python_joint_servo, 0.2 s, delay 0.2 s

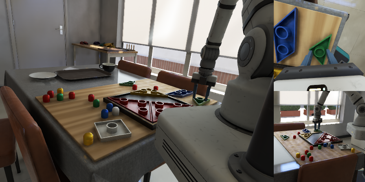R joints 26 39 118 0 23 22, 474 -199 40, 0 0 -100, -75 -67 0, 48. Torso joints 484. Camera -200 398 321, 89 -33 -32, -32 -94 9
arm.servo_j([0.449, 0.685, 2.063, 0.007, 0.397, 0.386])
arm.gripper.move(0.048)
torso.move(0.484)

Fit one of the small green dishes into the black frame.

arm.servo_j([0.448, 0.685, 2.069, -0.002, 0.379, 0.396])
arm.gripper.move(0.025)
